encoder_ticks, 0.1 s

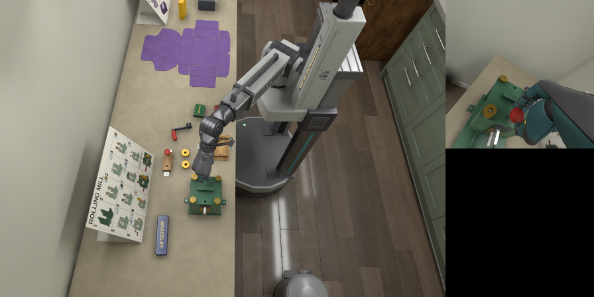R joints -52 98 81 14 -64 -22, 408 551 203, -1 0 -100, 30 95 0, 18, tips 5 31 121, 25 64 123, 6 65 122, -8 28 66, -17 30 57. Torso joints 704. Base. Camera 429 1042 1370, -7 -47 -88, -100 3 6
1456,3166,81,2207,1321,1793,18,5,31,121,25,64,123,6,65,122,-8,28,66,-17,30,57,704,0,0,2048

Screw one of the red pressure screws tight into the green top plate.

1454,3168,80,2205,1319,1794,3,9,40,119,23,59,122,6,62,121,-8,28,66,-16,31,57,704,0,0,2048
